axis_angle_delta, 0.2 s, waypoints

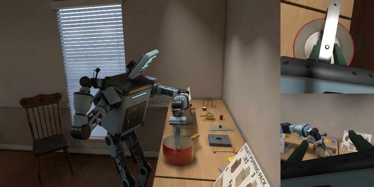R 255 -320 525, 81 58 -7, 57 -74 35, 110. L 560 -116 169, 29 -50 -82, -87 -49 -1, 32. Base. Camera 1271 -1265 838, -64 72 -27, 76 65 -5

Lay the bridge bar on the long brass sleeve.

right position: 0.0 0.0 0.0
left position: 0.0 0.0 -1.4; gripper: 0.0
base: 0.0 0.0 0.0
